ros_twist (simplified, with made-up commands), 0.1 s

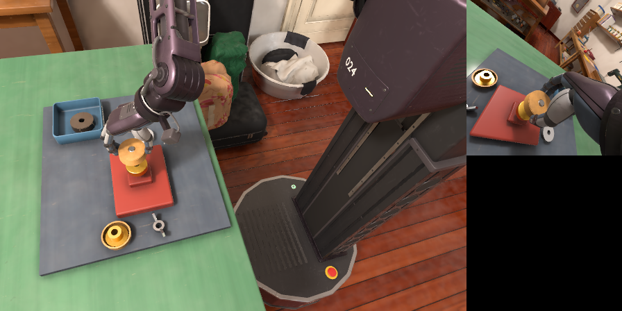R 515 -66 143, 0 0 -100, 96 -27 0, 45, tips 13 10 105, 20 68 105, 5 68 105, -8 35 47, -18 35 43. Base. Camera 473 302 653, -24 -50 -83, -95 28 10

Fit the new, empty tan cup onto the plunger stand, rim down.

twist: {linear: {x: 0.002, y: 0.003, z: -0.059}, angular: {x: 0.00, y: 0.00, z: 0.00}}
gripper: {position: 0.031}
thumb: {thumb_x: 0.000, thumb_y: 0.000, thumb_z: 0.000}
index: {index_x: 0.000, index_y: 0.000, index_z: 0.000}
middle: {middle_x: 0.000, middle_y: 0.000, middle_z: 0.000}
ring: {ring_x: 0.000, ring_y: 0.000, ring_z: 0.000}
little: {little_x: 0.000, little_y: 0.000, little_z: 0.000}
cmd_vel: {linear: {x: 0.000, y: 0.000}, angular: {z: 0.00}}
